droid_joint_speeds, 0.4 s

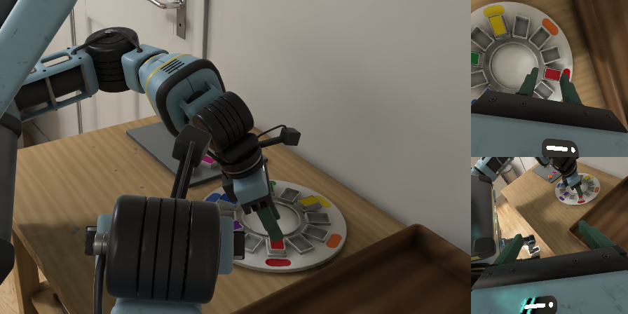R joints 105 56 -16 122 -57 90 -4, 389 -205 1088, 14 79 -60, 98 -19 -2, 110. L joints 137 26 -94 97 -103 76 61, 616 72 877, 44 -10 -89, -22 -98 0, 44. Torso joints 263. Base. Camera 304 -690 1474, 26 83 -50, 96 -26 6

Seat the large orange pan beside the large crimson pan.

[0.00, 0.00, 0.00, 0.00, 0.00, 0.00, 0.00, 0.00, 0.07, 0.57, 0.09, 0.43, 0.11, 0.09, -0.16, 0.57, 0.000, 0.000, 0.000, 0.000]
